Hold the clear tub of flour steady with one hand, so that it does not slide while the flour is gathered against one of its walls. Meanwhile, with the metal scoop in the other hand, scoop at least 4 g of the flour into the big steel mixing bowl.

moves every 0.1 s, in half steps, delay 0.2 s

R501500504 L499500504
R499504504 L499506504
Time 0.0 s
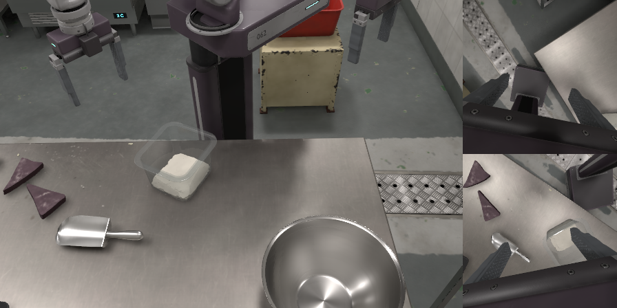C547 R421639428500600500573500569110e462541469 L573639455500600500428500431110e561548514

R499518504e493524491 L499518504e499522492
R499536504e493540491 L499534504e499540494
R501548504e493550491 L499548504e499550492
R500550502e491550489 L501552504e499550490
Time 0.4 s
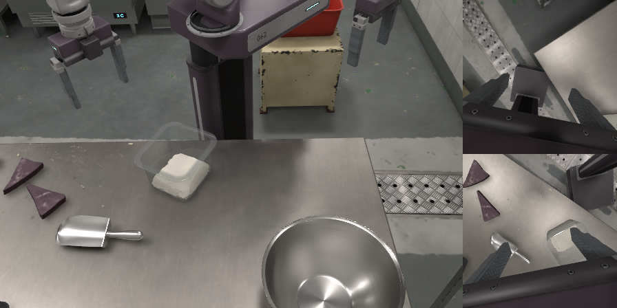C547 R421642428500600500573500569110e462543468 L573642455500600500428500431110e561549514

R500544502e493548491 L501546504e499548492
R501540504e495546493 L499540504e499546494
R501536504e497546494 L499536504e499544496
R501526504e497542496 L499526504e498542498
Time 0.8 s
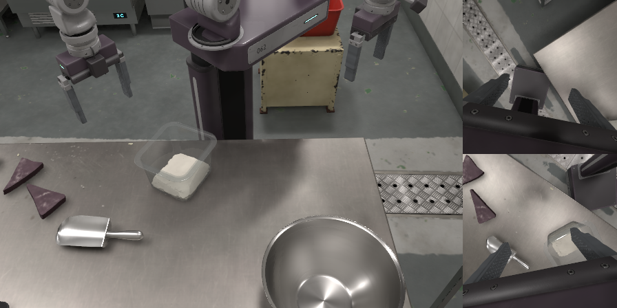C547 R421653427500600500573500569110e461552468 L573653455500600500428500431110e561558513

hold
hold
R499498504
L501502504
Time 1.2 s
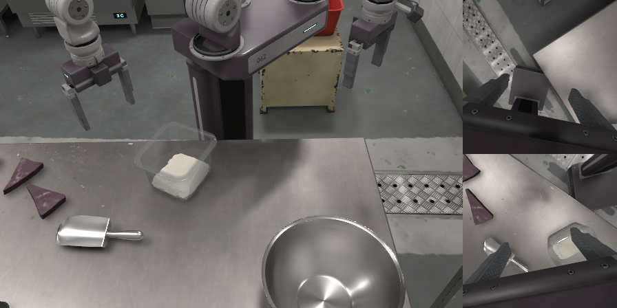C547 R421657427500600500573500569110e462559469 L573657455500600500428500431110e560565514

hold
R502502500500498502460 L498500504498502502460
R503504494503492504460 L492502501493504507460
R504512482509486509460 L480504497486506514460
R508522465512480514460 L465508493481510522460
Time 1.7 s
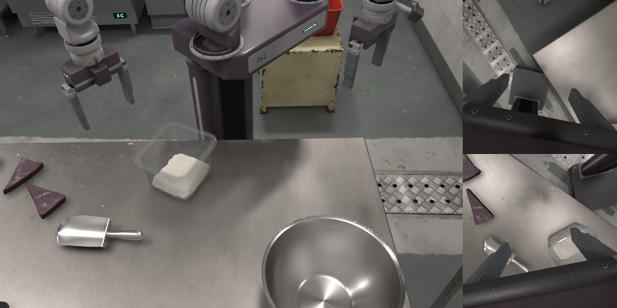C547 R421657427500600500572500569110e462559468 L573657455500600500427499431110e561565514

R515532445514476516469 L449512489479512526465
R518538434514474518500 L439514488478514528500
R519542428512472520500 L431514487478514529500
R520544424509472521500 L425514486478514529500
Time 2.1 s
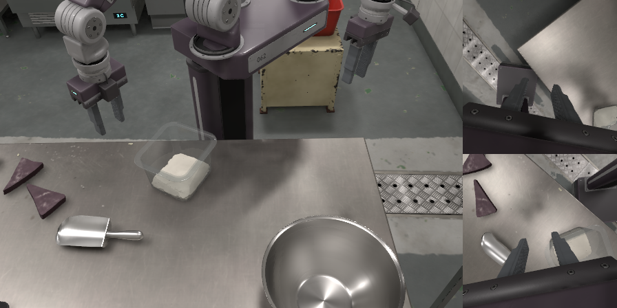C547 R423661420490599508562499578039e462562460 L566659453485598488424481437035e561563517

R520546420509472521500 L423516488478514529500
R520548420509472521500 L421516488480514532500
R520550420507472521500 L421516488480514532500
R520552420505472523500 L419516488480514532500
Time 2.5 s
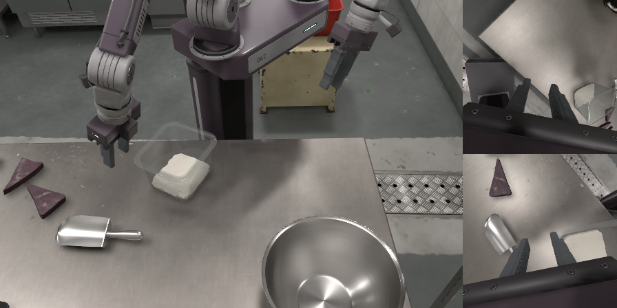C547 R426669405476596514547500588039e466571445 L553661450467592477424460448035e562563517

R518554424505472523500 L417516489482514534500
R517556432503472523500 L417516489484514534500
R513556443501476520500 L419516490484514534500
R507552463500480516500 L419516490484514534500
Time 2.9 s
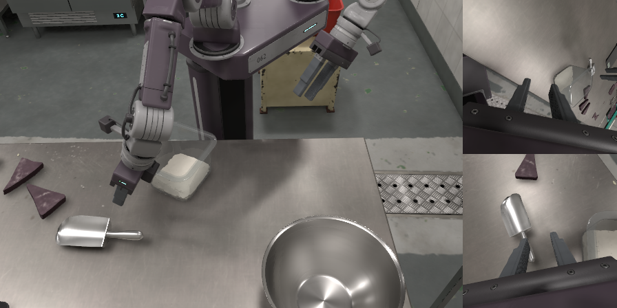C547 R431682385456589513526499596039e472585430 L534666446443576469433435464035e562568511

R503540480500484512500 L418518492484514534500
L418518494486514534500
R500504502 L420518494485514536500
L424518494487514537500
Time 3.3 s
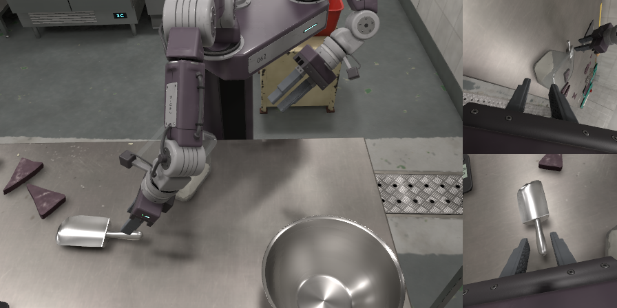C547 R433693376444582507512499599039e477598423 L517669443424557469447418478035e562577501

L426520495489514537500
L430522495489514537500
L434524496490512535500
L442524499492512535500
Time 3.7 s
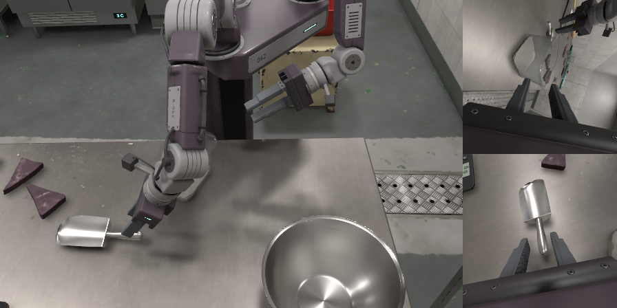C547 R433693376443582506511500599039e477598423 L501674441410534473468406490035e559594489

L453526502492512533500
L469526504494510528500
L483520506497508520500
L493510507499504510500
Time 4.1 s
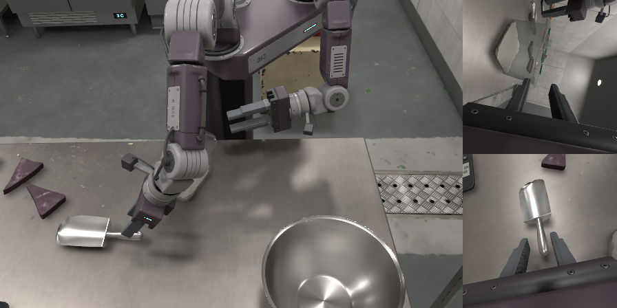C547 R433694376443582506511500599039e477598423 L489679439402509480491400498035e555616483

hold
hold
hold
hold
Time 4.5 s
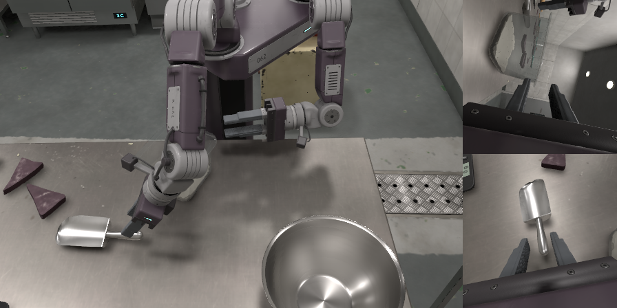C547 R433693376443582506511500599039e477598423 L487682439401500484500400500035e554626482

hold
R501496508 L501498506
L501498508
hold
hold
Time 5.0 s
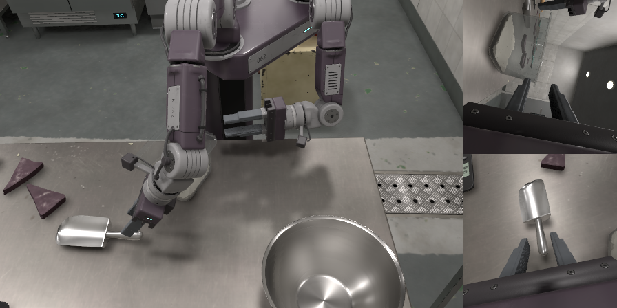C547 R433693376443582506511500599039e477598423 L487682439401500484500400500035e554626482

hold
R499514504 L490502503
R499530504 L477506503
R496548503 L464510499
R492556503 L456508496
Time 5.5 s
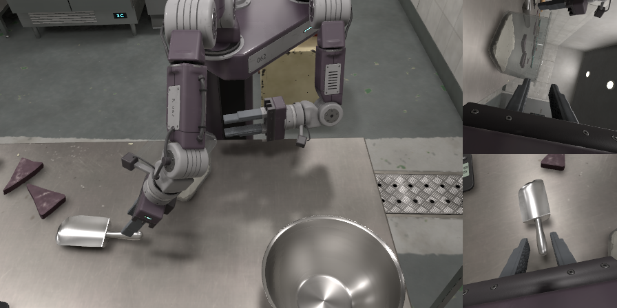C547 R433693376443582506511500599039e477598423 L487682440401500484500400500035e553626482

R489552505 L458504495
R489542505 L466502498
R491528505 L478500501
R493516505 L488500502
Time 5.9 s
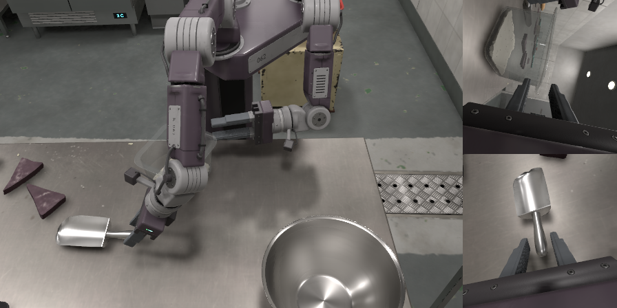C547 R432704376443582507511500599039e476606420 L479684439401500484500400500035e547629483

R497506506 L494498503
hold
hold
hold
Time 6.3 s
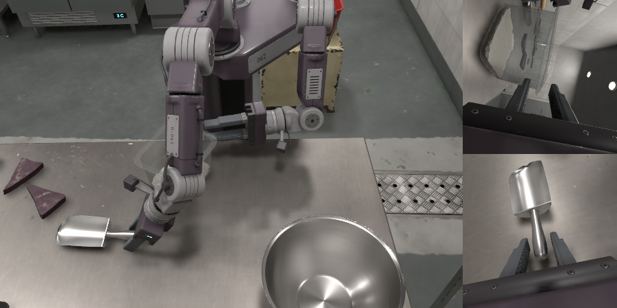C547 R430710376443582507511500599039e475610420 L474684438401500484500400500035e545629483

R499498504500500500496 L501498504500500502496
hold
hold
R501498504498500502496 L499500504500500500496
R501498504498500502496
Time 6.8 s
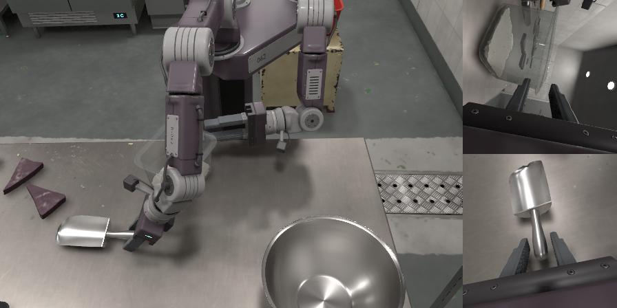C547 R430710376443582507511500599038e475610420 L474684438401499484501400500031e545630483

R501498504500500500496 L501500504498500498496
R499498506500500500496
R499498506500500500496 L499498504500500500496
R501498504500500500496
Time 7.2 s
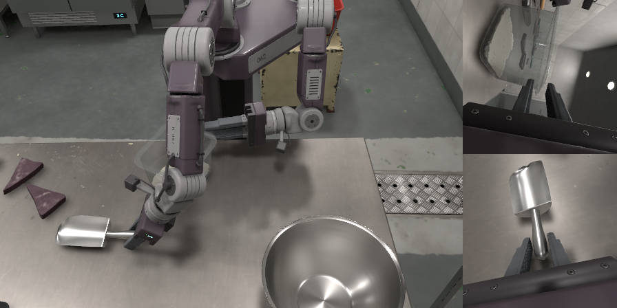C547 R430710376443582506511500599030e475610420 L474684438401499484501400500023e545630483

R501498504500500500496 L499498504500500500496
R499498504500500500496
L501498504500500500496
R499498504500500500496
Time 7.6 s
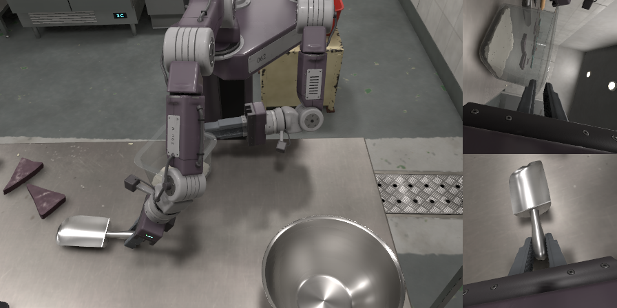C547 R430710376443582506511500599023e475610420 L474684438401500484500400500015e545629483

L499500504500500500497
L499500504
R501498504498500500500 L499500506500500500497
hold
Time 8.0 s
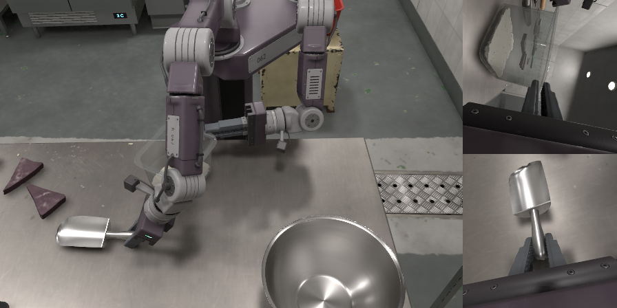C547 R430710376443582507511500599022e475610420 L474684438401500484500400500007e545629483

hold
L499502504
hold
R499498506500500500506
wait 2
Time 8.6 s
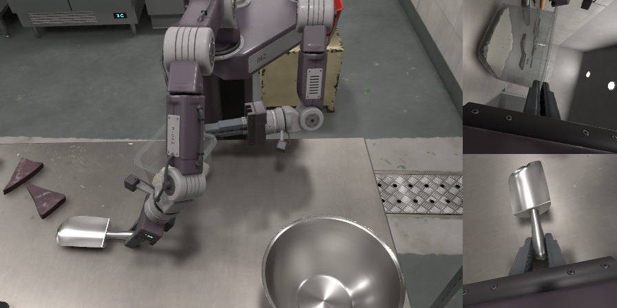C547 R430710376443582506511500599022e475610420 L474684438401500484500400500004e545629483

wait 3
R501486504500500500490
R501470504
R507444509
R513422512500502498500
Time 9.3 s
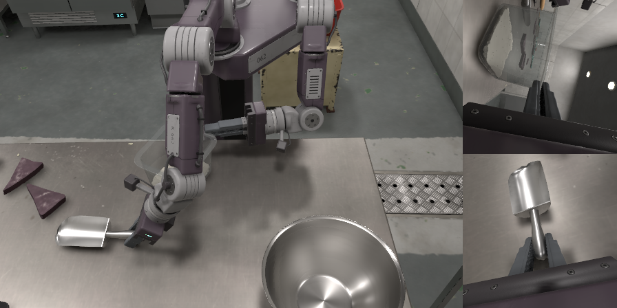C547 R430710376443582506511500599022e475609420 L474684438401500484500400500004e545629483

R522408519499504492500
R531404524498508486500
R540404531498510482500
R546408534499510480500
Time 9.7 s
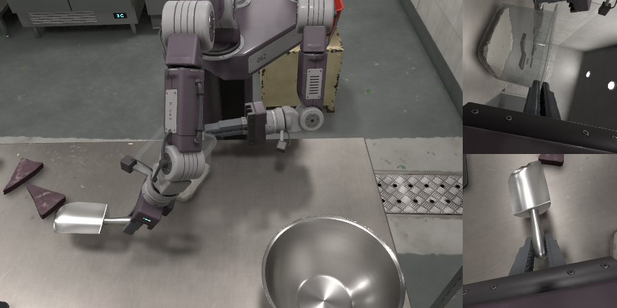C547 R433695378446584506512501599021e476596424 L474684438401500484500400500004e545629483

R552412537497510477500
R556414539497512475500
R561416542497512473500
R563418542495512473500
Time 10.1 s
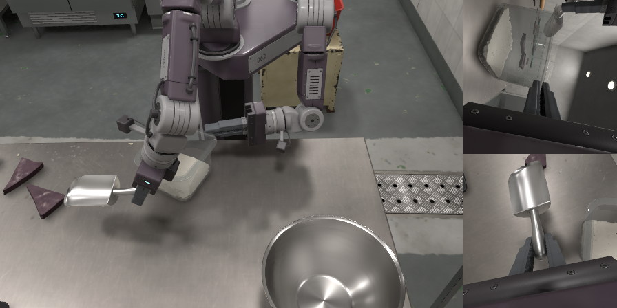C547 R442675384459591507519501598021e477579434 L474684438401500484500400500004e545629483

R567422545494512471500
R569424545492514471500
R573426546492514469500
R575430546492514469500
